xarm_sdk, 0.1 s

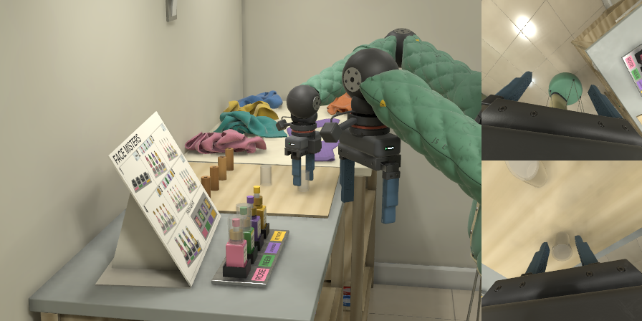R 580 -283 41, -1 -1 -100, -45 -89 1, 50. L 395 518 236, 0 0 -100, 57 -82 0, 110. Camera 370 1767 642, 18 -95 -26, -98 -18 -1
right.set_servo_cartesian([580.2, -282.8, 40.7, 179.6, 0.1, -26.6])
right.set_gripper_position(389)
left.set_servo_cartesian([394.8, 517.6, 235.6, 180.0, 0.0, 34.5])
left.set_gripper_position(850)

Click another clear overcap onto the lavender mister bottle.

right.set_servo_cartesian([579.5, -283.5, 37.7, 179.8, 0.1, -26.6])
left.set_servo_cartesian([395.0, 517.4, 235.7, 180.0, 0.0, 34.5])
